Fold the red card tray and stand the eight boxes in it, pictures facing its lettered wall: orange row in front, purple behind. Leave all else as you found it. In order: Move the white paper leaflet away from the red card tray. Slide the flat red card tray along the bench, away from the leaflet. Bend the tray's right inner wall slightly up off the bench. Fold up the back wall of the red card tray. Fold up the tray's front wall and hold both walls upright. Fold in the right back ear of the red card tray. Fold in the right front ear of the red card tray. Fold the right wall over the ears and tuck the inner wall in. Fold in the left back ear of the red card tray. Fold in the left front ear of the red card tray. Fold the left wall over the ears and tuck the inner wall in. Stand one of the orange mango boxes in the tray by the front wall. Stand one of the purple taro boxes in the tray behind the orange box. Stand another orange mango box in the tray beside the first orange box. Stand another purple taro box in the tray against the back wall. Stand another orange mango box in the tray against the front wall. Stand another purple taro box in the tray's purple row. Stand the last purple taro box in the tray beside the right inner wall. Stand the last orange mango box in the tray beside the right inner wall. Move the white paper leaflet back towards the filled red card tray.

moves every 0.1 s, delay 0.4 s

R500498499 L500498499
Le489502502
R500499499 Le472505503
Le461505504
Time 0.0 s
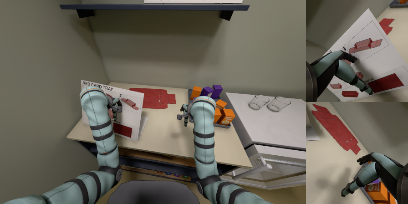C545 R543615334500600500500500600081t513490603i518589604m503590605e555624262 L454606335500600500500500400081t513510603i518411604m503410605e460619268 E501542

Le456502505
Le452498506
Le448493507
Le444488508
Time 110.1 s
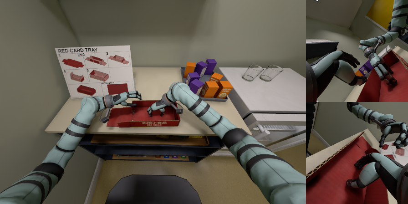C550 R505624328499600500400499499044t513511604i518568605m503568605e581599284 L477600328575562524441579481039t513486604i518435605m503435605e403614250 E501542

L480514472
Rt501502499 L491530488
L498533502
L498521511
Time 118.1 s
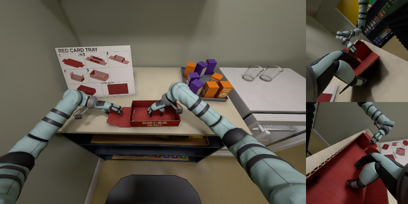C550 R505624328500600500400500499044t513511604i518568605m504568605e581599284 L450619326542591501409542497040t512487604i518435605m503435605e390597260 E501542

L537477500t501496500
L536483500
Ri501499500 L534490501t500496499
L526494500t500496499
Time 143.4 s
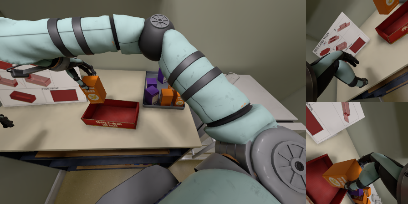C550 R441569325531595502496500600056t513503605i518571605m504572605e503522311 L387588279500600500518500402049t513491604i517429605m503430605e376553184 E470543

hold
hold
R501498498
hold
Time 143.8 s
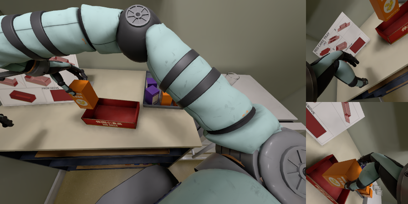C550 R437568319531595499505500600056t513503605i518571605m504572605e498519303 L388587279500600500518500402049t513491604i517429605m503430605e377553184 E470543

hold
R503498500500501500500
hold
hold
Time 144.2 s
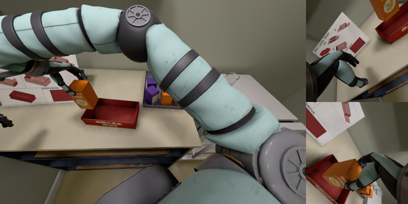C550 R437568319531595499504500600056t513503605i518571605m504572605e497520303 L388587279500600500518500402049t513491604i517429605m503430605e377553184 E470543

R500514499
R500529499
R499533499
R497530498
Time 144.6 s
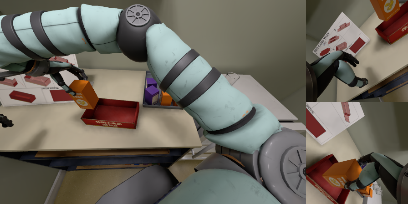C550 R437568319531595498505500600056t513503605i518571605m504572605e497519303 L388587279500600500518500402049t513491604i517429605m503430605e376553184 E470543

R498529498
R499530497e495525502
R498530495e494526500
R497528494
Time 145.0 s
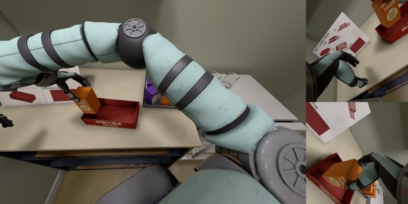C550 R436579318531595498505500600056t513503605i518571605m504572605e496525304 L388587279500600500518500402049t513491604i517429605m503430605e377553184 E470543

R498522496
R500515498
R502507499
hold
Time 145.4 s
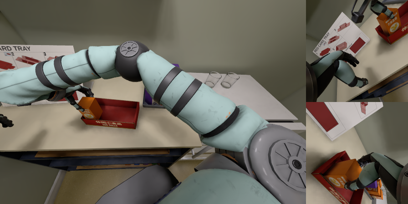C550 R434595317531595498505500600056t513503605i518571605m504572605e492537304 L388587279500600500518500402049t513491604i517429605m503430605e377553184 E470543

hold
hold
hold
hold
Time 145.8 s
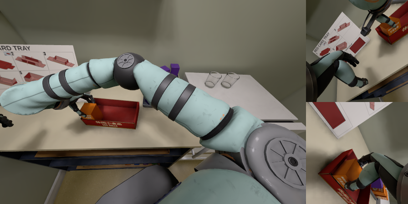C550 R434601316531595498505500600056t513503605i518571605m504572605e491540304 L388587279500600500518500402049t513491604i517429605m503430605e377553184 E470543

hold
R502498500
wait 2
Rt501507500i499496500m500498500
Rt500502500i500499500m500499500
Rt500499500i500501500m500501500
Rt500499500i500501500m500501500
Rt500498500i500502500m500502500
Rt500498500i500502500m500503500
Rt500497500i500503500m500504500
Rt500499500i500503500
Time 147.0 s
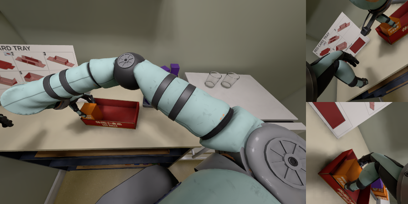C550 R434601316531595498505500600059t513502604i518573605m504573605e491540304 L388587279500600500518500402049t513491604i517429605m503430605e377553184 E470543

Ri500504500m500503500
Rt500501500
hold
hold
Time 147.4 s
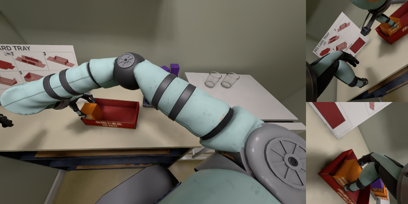C550 R434601316531595498505500600065t513499604i518576605m504577605e491540304 L388587279500600500518500402049t513491604i517429605m503430605e377553184 E470543

hold
R502493499
R502486499
R502478500
R504473501500501500500
R514474506500504500500
R527479512500508500500
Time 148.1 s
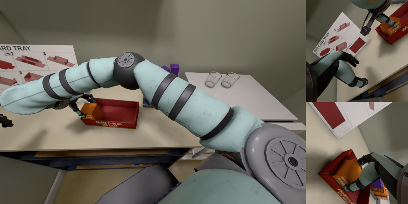C550 R434600316531595498505500600066t513500604i518579605m504578605e492539304 L388587279500600500518500402049t513491604i517429605m503430605e377553184 E470543

R537485517499511500500
R542490520499512500500
R545494521500513500500
R546494522500514499500e526481513
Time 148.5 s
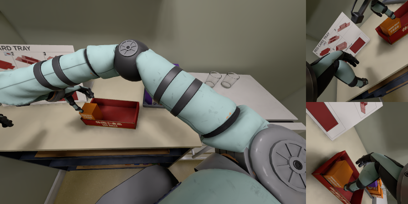C550 R436590318531595498508500600066t513500604i518579605m504578605e494532305 L388587279500600500518500402049t513491604i517429605m503430605e377553184 E470543

R545495521500514499500e527479509
R545496521500514500500e526483509
R545498521500514499500e527486508
R546498522500514499500e526486506
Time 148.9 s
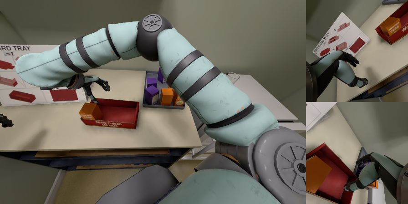C550 R455585327529595492527500596066t513500604i518579605m504579605e509520315 L388587279500600500518500402049t513491604i517429605m503430605e376553184 E470543

R546500522500514500500
R545501522500513500500
R545502521500513499500
R545502521500514499500
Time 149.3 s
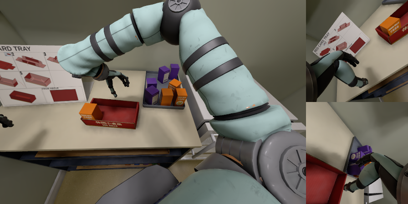C550 R472585336527595486545500590066t513500604i518579605m504579605e519514318 L387587279500600500518500402049t513491604i517429605m503430605e376553184 E470543

R545502521500514500500e529504509
R541502519500512500500e528506508
R526501511500507499500
hold
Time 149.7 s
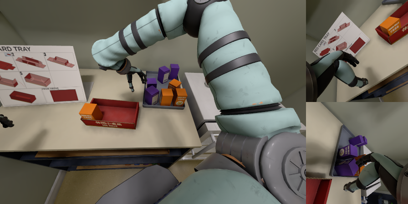C550 R491586345524595481562500579066t513500604i518579605m504579605e532511322 L387587279500600500518500402049t513491604i517429605m503430605e376553184 E470543

R501498500
hold
hold
hold
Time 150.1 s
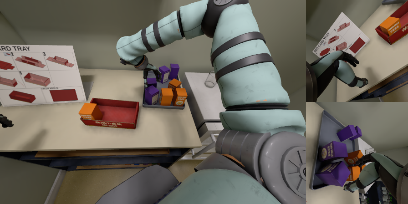C550 R506587353520595477574501567066t513500604i518579605m504579605e543511324 L387587279500600500518500402049t513491604i517429605m503430605e376553184 E470543

R500514498t500499500i500502500m500502500
R499528497500499500500
R499530498i500501500
R500525499500499501500t500499500
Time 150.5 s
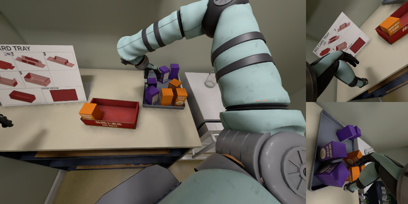C550 R506586353521595477574500567066t513500604i518579605m504579605e543511324 L387587279500600500518500402049t513491604i517429605m503430605e376553184 E470543

R500515499
hold
hold
R502498499
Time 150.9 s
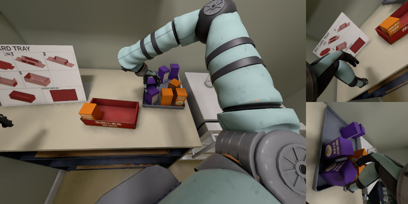C550 R506596353522595477574500567069t513499604i518580605m504580605e540517326 L387587279500600500518500402049t513491604i517429605m503430605e376553184 E470543

Rt500504500i500498500m500498500
Rt500506500i500495500m500495500
hold
Rt500505500i500495500m500495500
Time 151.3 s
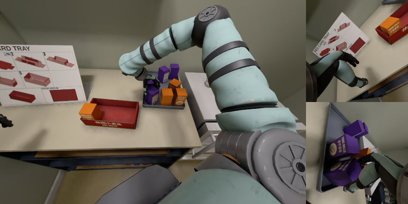C550 R505600353521595477573500568069t513498604i518580605m504580605e540519327 L387587279500600500518500402049t513491604i517429605m503430605e376553184 E470543

Rt500505500i500495500m500495500
Rt500505500i500495500m500495500
Rt500505500i500495500m500495500
Rt500503500i500499500m500499500
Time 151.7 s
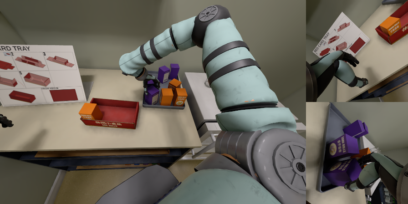C550 R506600353521595477573500568058t513504604i518575605m504575605e540519327 L387587279500600500518500402049t513491604i517429605m503430605e376553184 E470543

Rt500507500i500497500
Rt500509500i500496500m500498499
R501495499
R501476500t501509500i500494500m500496500
R501455500m500496500
R501445499e507474488
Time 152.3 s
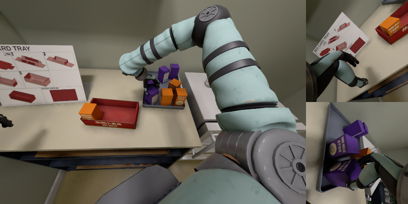C550 R506600353521595477573500568053t513507604i518572605m504573606e540519327 L387587279500600500518500402049t513491604i517429605m503430605e376553184 E470543

R500445498500499500500e506477488
R493450497500492500500
R485457496500484499500
R476473493500477499500
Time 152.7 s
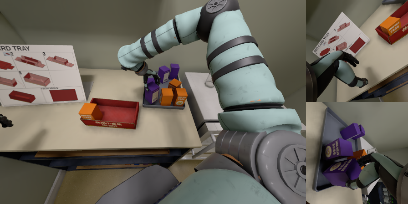C550 R506590353521595477573500568052t513508605i518572605m504572605e542513325 L387587279500600500518500402049t513491604i517429605m503430605e376553183 E470543

R470490491500471500500
R468498491500469500500
R469500490500468500500e497514509
R469500490500468501500e498518511
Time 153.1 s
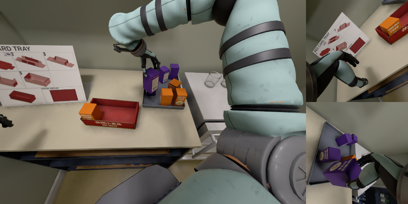C550 R502569352524595480564500577052t513508605i518572605m504572605e544503319 L387587279500600500518500402049t513491604i517429605m503430605e376553184 E470543

R469500490499468501500
R469501490499468501500
R469500490500468501500
R470500490500468501500
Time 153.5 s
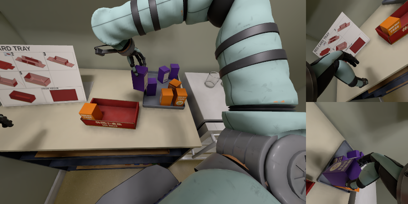C550 R487567348531595495517499598052t513508605i518572605m504572605e542507322 L387587279500600500518500402049t513491604i517429605m503430605e376553184 E470543

R470501490499468501500
R470501491499468501500
R470501491500468501500
R470501490500468501500t499509500
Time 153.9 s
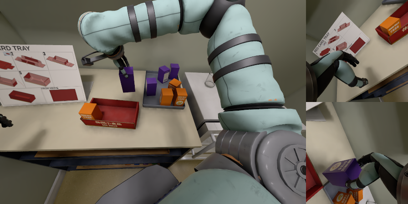C550 R474567344531595508475500597052t513508605i518572605m504572605e541513325 L387587279500600500518500402049t513491604i517429605m503430605e376553184 E470543

R470501490500467501500
R470500491499467501500
R470500492499468501500
R471501492500468501500
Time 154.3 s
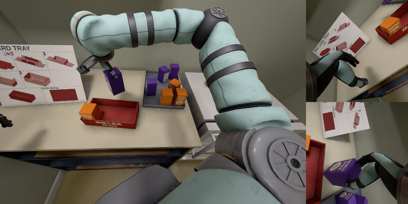C550 R458567340522595522428501570052t513508605i518572605m504572605e539524329 L387587279500600500518500402049t513491604i517429605m503430605e376553184 E470543

R473501492500470501500
R484500495500481501500
R495500498
hold
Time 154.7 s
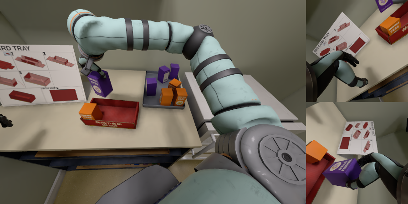C550 R444568336510595530404501528052t512508605i518572605m504572605e535533331 L387587279500600500518500402049t513491604i517429605m503430605e376553184 E470543

hold
hold
hold
R502514498
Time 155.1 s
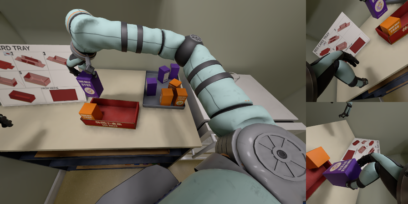C550 R438568335502595532400500505052t512508605i518572605m504572605e533536331 L388587279500600500518500402049t513491604i517429605m503430605e377553184 E470543

R501529497
R499531493t501509499i499495500
R497528489
R498528491
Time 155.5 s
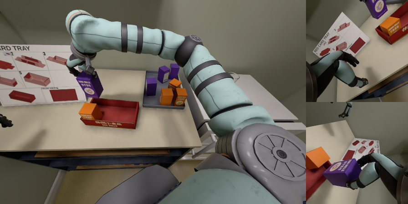C550 R437569335502595531400500505052t512508605i518572605m504572605e533538331 L387587279500600500518500402049t513491604i517429605m503430605e376553184 E470543

R500530496
R499531500
R497530501
R498523501
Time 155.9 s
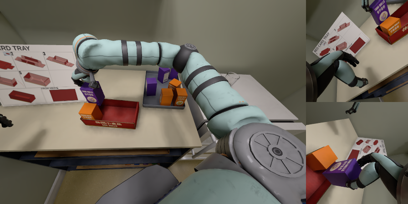C550 R436583331502595531400500505052t513508605i518572605m504572605e531545331 L387587279500600500518500402049t513491604i517429605m503430605e376553184 E470543

R500515500
R501507499
hold
hold
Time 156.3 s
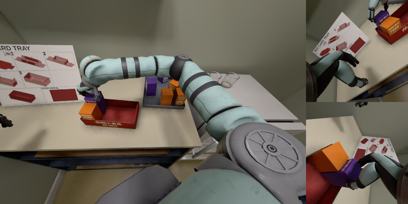C550 R435597332502595531400500505052t513508605i517572605m504572605e530554331 L387587279500600500518500402049t513491604i517429605m503430605e376553184 E470543

hold
Rt500506500i500496500m500498500
Rt500502500i500499500m500499500
Rt500499500i500501500m500501500
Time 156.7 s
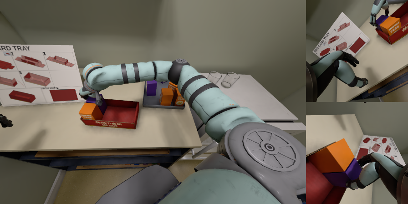C550 R435600332502595531400500505051t513508604i517572605m503572605e530555331 L387587279500600500518500402049t513491604i517429605m503430605e376553184 E470543

Rt500499500i500501500m500501500
Rt500498500i500502500m500502500
Rt500498500i500502500m500502500
Rt501496500i500503500m500503500
hold
Ri500501500
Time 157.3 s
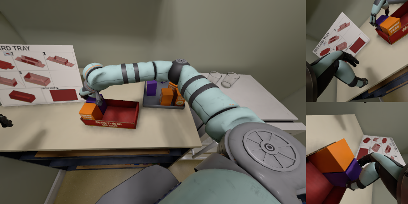C550 R435600332502595531400500505055t512506604i517574605m503574606e530555331 L387587279500600500518500402049t513491604i517429605m503430605e376553184 E470543

hold
Rt500499500
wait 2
R501493500
R501486500
R502478499
R504473500500501500500
R516475502501506499500
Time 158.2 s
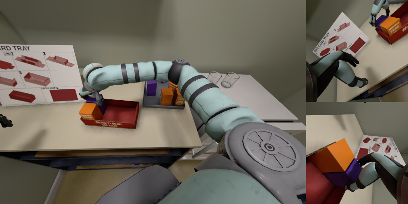C550 R435600332502595531400500505062t513502604i517577605m503577606e530555331 L387587279500600500518500402049t513491604i517429605m503430605e376553184 E470543

R530481505502513499500
R541487507503518499500
R546492508503520498500
R548494509504521498500
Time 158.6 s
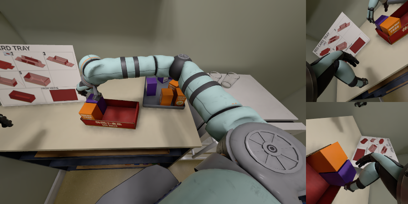C550 R435592332502595531400500506062t513502604i517577605m503577606e530550331 L387587279500600500518500402049t513491604i517429605m503430605e376553184 E470543

R549495509504522498500
R549495509503522497500
R548496509503522497500
R549497509504522497500
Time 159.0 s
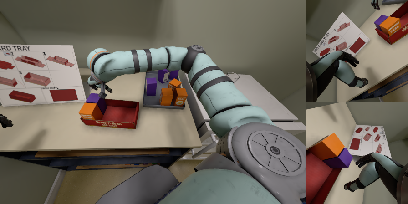C550 R454586336513593534406501533062t513502604i517577605m503577606e543541334 L387587279500600500518500402049t513491604i517429605m503430605e376553184 E470543

R549498509503522496500
R549499510503522496500
R548500510503522496500
R548501509502523496500
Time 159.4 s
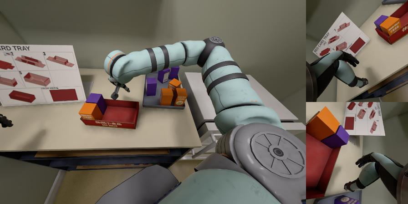C550 R472585340525591533419501559062t513502604i517577605m503577606e552536333 L387587279500600500518500402049t513491604i517429605m503430605e376553184 E470543

R549501510502523495500
R549501510502522495500
R549502510502522496500
R549502510502522496500
